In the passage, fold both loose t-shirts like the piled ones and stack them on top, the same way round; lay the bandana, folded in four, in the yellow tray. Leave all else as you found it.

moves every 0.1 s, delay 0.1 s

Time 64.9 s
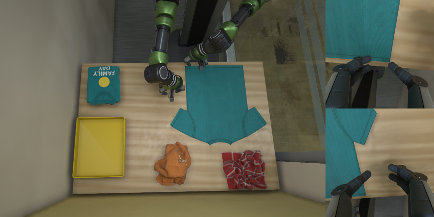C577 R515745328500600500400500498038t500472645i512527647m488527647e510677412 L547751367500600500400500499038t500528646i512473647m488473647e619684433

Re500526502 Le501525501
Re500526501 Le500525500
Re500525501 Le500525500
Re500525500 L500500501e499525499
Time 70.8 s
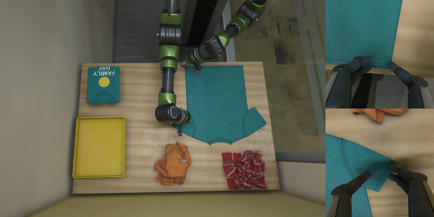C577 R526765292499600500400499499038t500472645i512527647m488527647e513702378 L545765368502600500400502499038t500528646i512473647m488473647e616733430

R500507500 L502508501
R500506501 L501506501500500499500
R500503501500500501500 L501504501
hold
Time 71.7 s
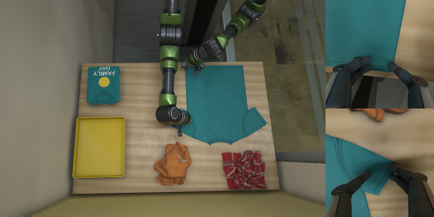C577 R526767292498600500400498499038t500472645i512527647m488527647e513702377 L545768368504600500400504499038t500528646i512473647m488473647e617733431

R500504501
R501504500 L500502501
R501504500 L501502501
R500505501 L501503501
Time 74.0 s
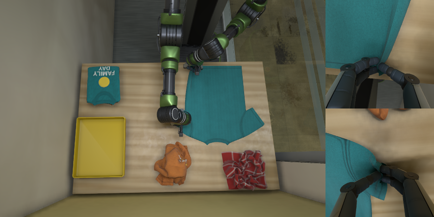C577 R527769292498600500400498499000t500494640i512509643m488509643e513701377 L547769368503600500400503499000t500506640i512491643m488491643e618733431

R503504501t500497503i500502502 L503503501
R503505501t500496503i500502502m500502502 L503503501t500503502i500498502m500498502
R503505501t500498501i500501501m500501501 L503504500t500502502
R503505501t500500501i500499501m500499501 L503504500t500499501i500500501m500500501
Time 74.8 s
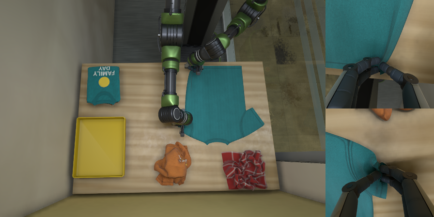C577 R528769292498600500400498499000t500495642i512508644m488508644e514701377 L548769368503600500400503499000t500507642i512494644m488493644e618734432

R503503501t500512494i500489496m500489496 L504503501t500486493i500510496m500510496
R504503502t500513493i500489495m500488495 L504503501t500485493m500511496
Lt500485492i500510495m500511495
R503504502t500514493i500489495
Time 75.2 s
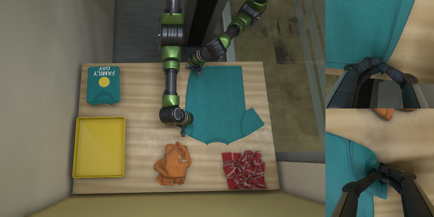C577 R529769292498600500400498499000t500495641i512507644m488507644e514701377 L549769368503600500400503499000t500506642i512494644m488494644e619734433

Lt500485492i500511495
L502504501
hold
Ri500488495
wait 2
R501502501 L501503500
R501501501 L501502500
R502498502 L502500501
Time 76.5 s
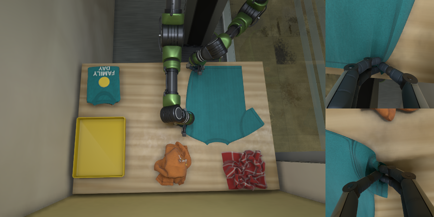C577 R530767292498600500400498499000t500495642i512506644m488507644e515702377 L550768368503600500400503499000t500506642i512494644m488494644e619734433

R502489501m500488495 L500495501500499501500
R502489501 L500494501
R503489501 L500495501500500501500
R503490501 L501495501
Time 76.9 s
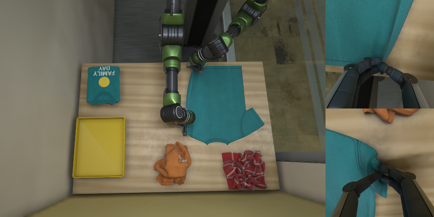C577 R531763292499600500400499499000t500495642i512506644m488507644e515702378 L550766368502600500400502498000t500506642i512494644m488494644e619734433

R502492501500500499500 L501496500500500501500
R501494500m500488494 L500497501
R501496501 L500498501
R501497501 L500499501
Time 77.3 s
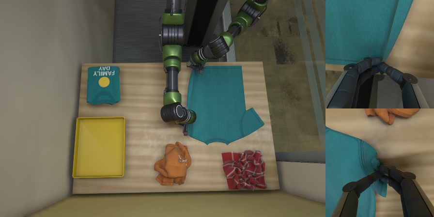C577 R532760292500600500400500499000t500495642i512506644m488507644e515702378 L550765368501600500400501498000t500506642i512494644m488494644e619734433

hold
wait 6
R501498500 L501499501
R503494500 L501498501500500501500
R506489501500500501500 L501496501500500502500
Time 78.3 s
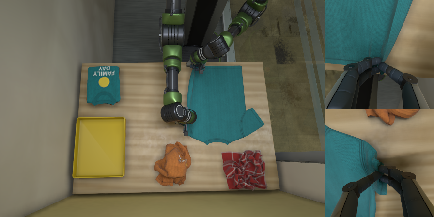C577 R532759292500600500400500499000t500495642i512506644m488507644e515702378 L550764368501600500400501498000t500506642i512494644m488494644e619734432

R508486501500500502500 L502495501
R511484501 L503493501500500502500
R513482501500500502500 L504492501500501503500
R515483501500499503500 L504492501500501503500
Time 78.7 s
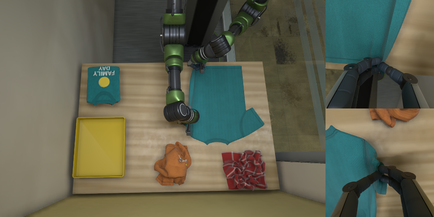C577 R535754292498600500400498499000t500495642i512506644m488507644e517702378 L551762368498600500400498498000t500506642i512494644m488494644e620734433

R516484501500500504500 L504494501500500503500
R517486501499500504500 L504495501500500503500
R518488501498500504500 L504495501500500503500
R520490502497500505500 L505496501499500503500
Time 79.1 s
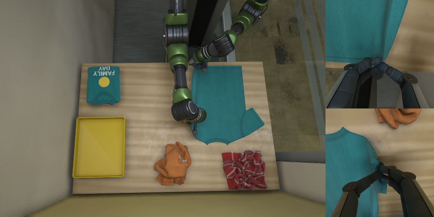C577 R541748292494600500400494498000t500495642i512506644m488507644e521702378 L552759368494600500400494499000t500506642i512494644m488494644e621734434

R521491502496500505500 L505496501499500503500
R523492502495500506500 L506497501500500504500
R523492502494500506500 L506497501500500504500
R522494501493499506500 L506499501500500503500
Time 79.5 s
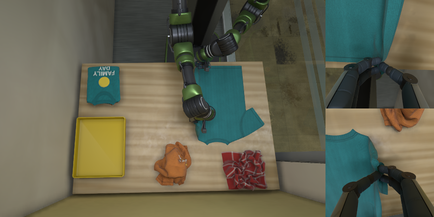C577 R548745292487599495401487499000t500495642i512506644m488507644e526703379 L554758368490599500401490499000t500506642i512494644m488494644e622734436

R521496501494499506500 L505499501500500503500
R517498502495500505500 L504499500
R512499502496500503500 L503500500
R507500501 L502501501500500501500
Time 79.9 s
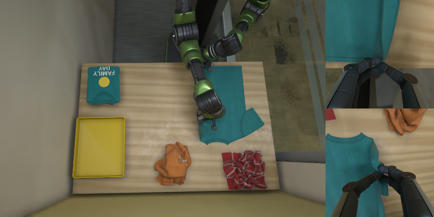C577 R555743292480597488402480500000t500495642i512506644m488507644e531705382 L555757368487599500401487499000t500506642i512494644m488494644e623734437

R502500501499500501500t500515492 L501501501
hold
R500500501
hold
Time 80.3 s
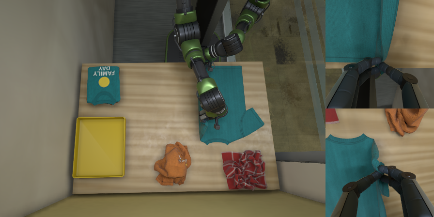C577 R556743292479597486402479500000t500495642i512506644m488507644e531705382 L556757368486599500401486499000t500506642i512494644m488494644e624734437

hold
R503501501499500501500 L501501501500500501500
R506503501 L502502501500500502500
R510505501498500503500 L504503501500500503500
R514506501498500504500 L506504501499500504500
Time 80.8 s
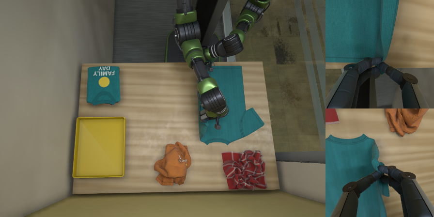C577 R557744292478597485402478500000t500495642i512506644m488507644e532705382 L556757368484599500401484499000t500506642i512494644m488494644e624734438

R517508502497500506500 L507504501499500506500
R519509502497500506500 L507505501500500507500t500485492
R520511502496500507500 L508506501500500507500
R519512501496500507500 L507506501500500507500
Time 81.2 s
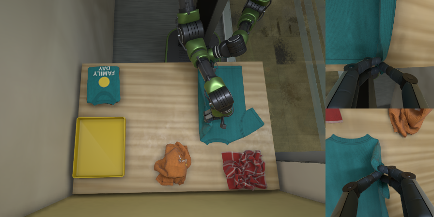C577 R562746293473595483404472501000t500495642i512506644m488507644e536705383 L558758368478598499402478499000t500506642i512494644m488494644e626734441

R518513501497500507500 L507506501500500507500
R518513501497501507500 L507506501500500507500
R517514501497501508500 L507506501500500506500
R516515502497500508500 L506507501499500506500
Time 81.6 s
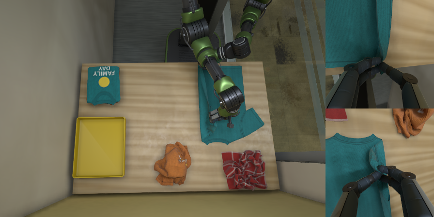C577 R570751292463591479407463503000t500495642i512506644m488507644e543703384 L561760368469595500405469499000t500506642i512494644m488494644e628734446

R515516501497500508500 L506507501499500506500
R515516501498500508500 L506507501500500507500
R515517501498500508500 L506508501500500507500
R514518501498500508500 L505508501500500506500
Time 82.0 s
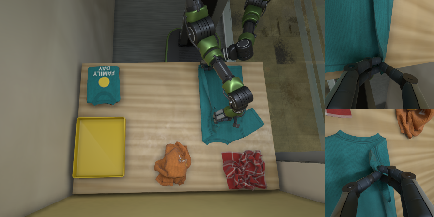C577 R574756293455586477411454504000t500495642i512506644m488507644e547701384 L563762368462593499407462499000t500506642i512494644m488494644e629734449

R512518501498501507500 L504507501500500505500
R510517501498501506500 L504506501500500505500
R508513501498500505500 L503505501500500504500
R505509501499500504500 L502504501500500503500
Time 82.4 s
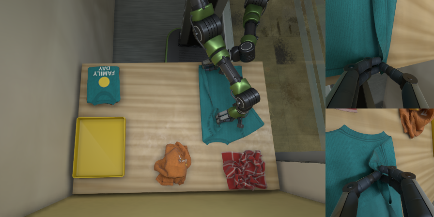C577 R579762293447581476416446506000t500495642i512506644m488507644e552696382 L564765368456590499410456499000t500506642i512494644m488494644e629734451

R503505501499500502500
L500502501
R500501501
hold
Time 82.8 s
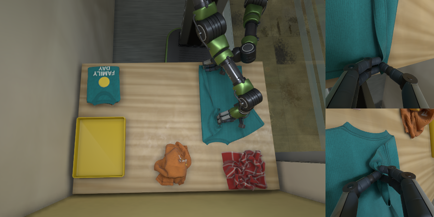C577 R580764293444579475418443507000t500495642i512506644m488507644e555693381 L565765368453588499412453499000t500506642i512494644m488494644e629734452

hold
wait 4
R498501501 L497500501
R495501501 L496500501t500487494i500509496m500509496
R493501501t500509496i500492497m500491497 L494500501t500491496i500506498m500506498
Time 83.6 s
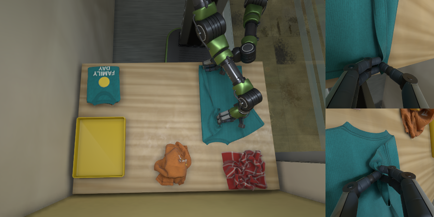C577 R580764293444579475418444507000t500495642i512506644m488507644e555694382 L565765368453588499412453499000t500506642i512494644m488494644e629734452

R492501501501500500500t500498500i500501500m500501500 L494500501t500492497i500505498m500505498
Rt500491503i500507502m500506502 Lt500496498i500502499m500502499
R497501501t500490503i500508502m500508502 Lt500503501i500497501m500497501
Rt500491503i500507502 Lt500508503i500493502m500493502
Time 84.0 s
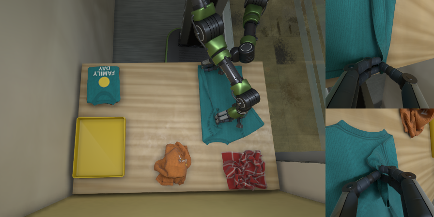C577 R578764293444579475418444506000t500493643i512508645m488508645e553695382 L563765368453588499412453499000t500506642i512494644m488493644e629734451

Rt500496501i500503501m500503501 Lt500509503i500493502m500493502
Rt500499501
Rt500497500i500503500m500503500 Lt500506501i500494501m500495501
L500500501
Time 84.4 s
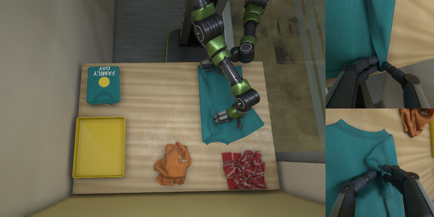C577 R578764293444579475418443506012t500484645i512514646m488514647e553695382 L563765368453588499412453499011t500515645i512487646m488486646e629734451

R500499501t500496500i500504500m500504500 Lt500504500i500496500m500496500
R501499501t500496500i500504500m500504500 L501499500t500504500i500496500m500495500
R502499501t500496500i500504500m500504500
R502498500t500496500i500505500m500505500 L502499500t500505500i500495500m500495500
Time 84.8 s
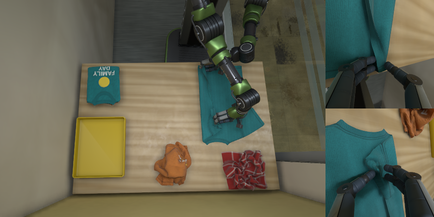C577 R578764293444579475418443506020t500481645i512518646m488518647e553695382 L563765368453588499412453499020t500519646i512482647m488482647e629734451

R502498500t500496500i500504500m500504500 L502499501
R503498501t500496500i500504500m500504500 L503499501t500504500i500496500m500496500
R504498501t500496500i500504500m500504500 L503499501t500503500i500496500m500496500
R506497501499500500500 L505499501t500503500
